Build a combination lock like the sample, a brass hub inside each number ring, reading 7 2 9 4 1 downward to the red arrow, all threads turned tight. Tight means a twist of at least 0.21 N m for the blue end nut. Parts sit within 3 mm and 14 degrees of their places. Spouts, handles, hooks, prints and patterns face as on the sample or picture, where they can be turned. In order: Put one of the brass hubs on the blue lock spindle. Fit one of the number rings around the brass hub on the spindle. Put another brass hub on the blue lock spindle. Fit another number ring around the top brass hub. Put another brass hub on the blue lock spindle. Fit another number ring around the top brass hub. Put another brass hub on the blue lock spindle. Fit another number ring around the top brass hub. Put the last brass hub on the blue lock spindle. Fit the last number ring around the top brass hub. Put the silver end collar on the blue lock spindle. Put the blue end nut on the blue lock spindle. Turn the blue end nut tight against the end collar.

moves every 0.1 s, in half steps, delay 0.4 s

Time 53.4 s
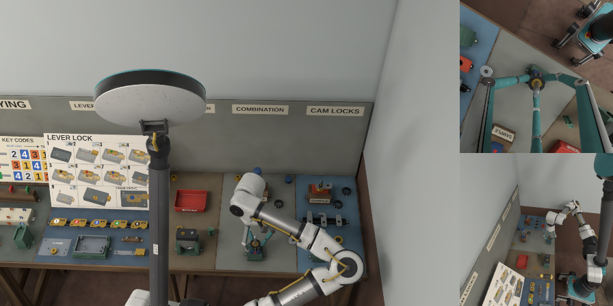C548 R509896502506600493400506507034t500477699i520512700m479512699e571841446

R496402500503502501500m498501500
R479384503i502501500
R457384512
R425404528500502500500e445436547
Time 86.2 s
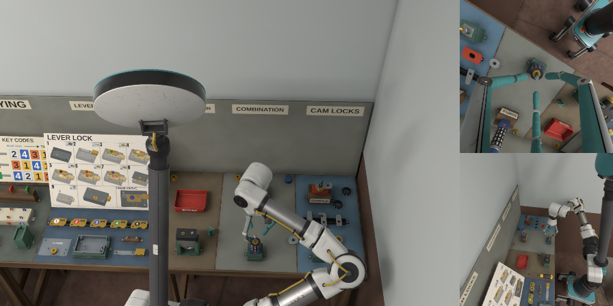C548 R508877506498600502401498517044t500472699i525514699m475514699e569832442

R473478637515590508500
R474484639516590510500
R475488641515590513500e441480566
R474492639516590514500e437482568
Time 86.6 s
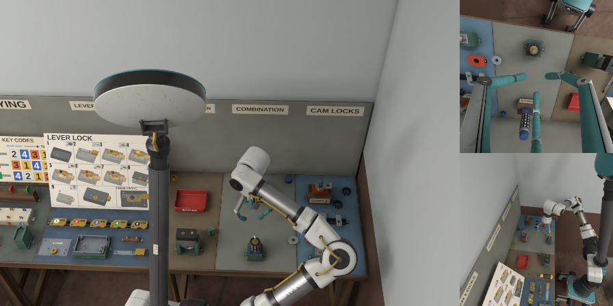C548 R505872526498600509420493559045t500471699i525514699m475514699e561826451

R474494639516588514500e434484565
R474498639516580514500e430492572
R474506639513568514500e427502578
R474516639510552511500e421516585
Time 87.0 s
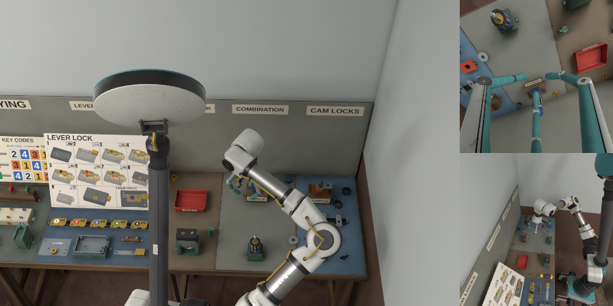C548 R501870548498599516457484589045t500471699i525514699m475514699e551821462

R474530635508536507500e418524587
R476550620506520504500
R479572599505510502500
R487598564
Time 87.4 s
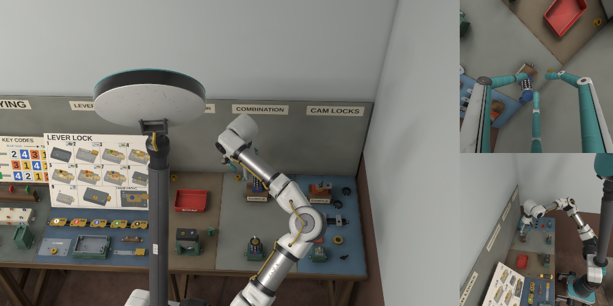C548 R498871568499597523493477597045t500471699i525514699m475514699e539820474

R492616533e510558531
R497620512e524552517
R498610501e523542511
R497584499e516534510
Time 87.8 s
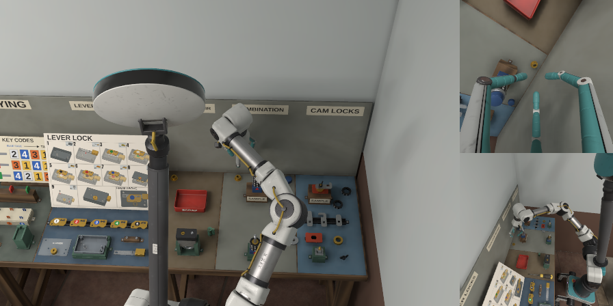C548 R495879587499597525506475597045t500471699i525514699m475514699e530826485

R496558497e512530510
R496532497e504520509
Re505518506
hold
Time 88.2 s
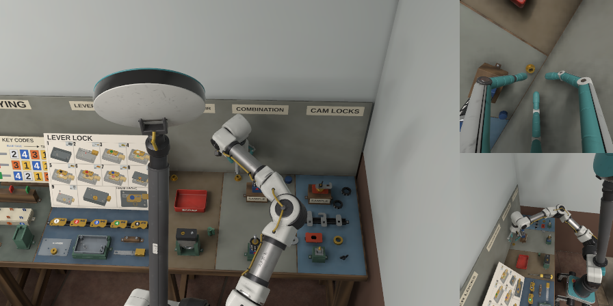C548 R495897590499597526506474596045t500471699i525514699m475514699e533832487

hold
hold
hold
hold
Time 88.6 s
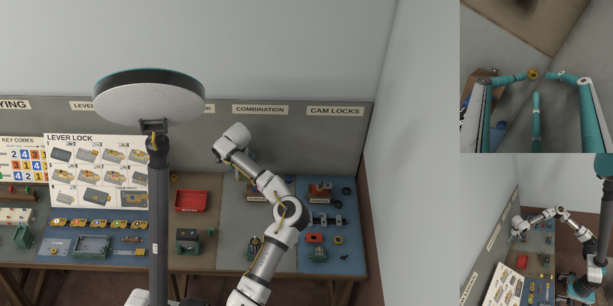C548 R495903590499597526506474596045t500471699i525514699m475514699e535834487

hold
R497502499t500504500i496498500m504498500
R497506499
R496512502t500504500i496498500m504498500
